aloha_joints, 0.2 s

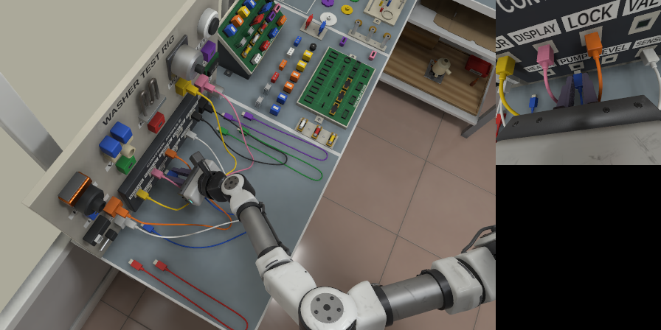R joints -66 89 118 92 -20 -37 89, 890 255 81, 78 23 -58, 27 -96 -1, 16. Torso joints 684. Camera 544 465 1095, 21 -34 -92, -72 -69 9
[-1.145, 1.556, 2.068, 1.598, -0.350, -0.642, 1.551, 0.14, 0.684]

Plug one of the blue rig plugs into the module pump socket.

[-1.127, 1.559, 2.068, 1.563, -0.369, -0.611, 1.560, 0.00, 0.684]
